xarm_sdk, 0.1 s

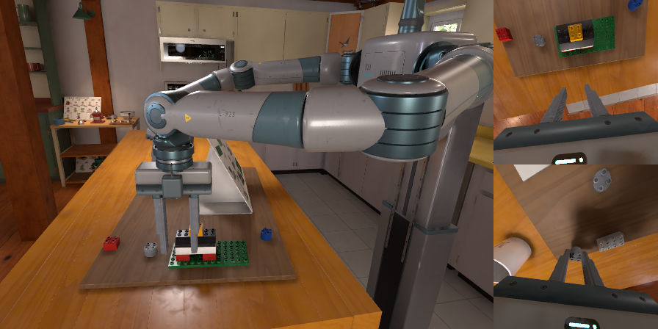R 831 -431 1025, 20 -15 -97, 60 80 0, 30. L 724 306 1094, 0 0 -100, -99 12 0, 45. Base. Camera 702 809 1430, -20 -93 -32, -98 20 3
right.set_servo_cartesian([830.6, -431.3, 1024.5, -179.9, 14.2, 143.4])
right.set_gripper_position(199)
left.set_servo_cartesian([724.4, 306.1, 1094.1, 179.8, -0.3, -96.9])
left.set_gripper_position(302)
base.move(0.0, 0.0, 0.0)

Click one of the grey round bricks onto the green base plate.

right.set_servo_cartesian([827.1, -394.4, 1083.2, -180.1, 13.7, 151.8])
right.set_gripper_position(135)
left.set_servo_cartesian([725.8, 315.4, 1080.1, 180.1, 0.0, -96.8])
base.move(-0.1, -0.1, 0.0)
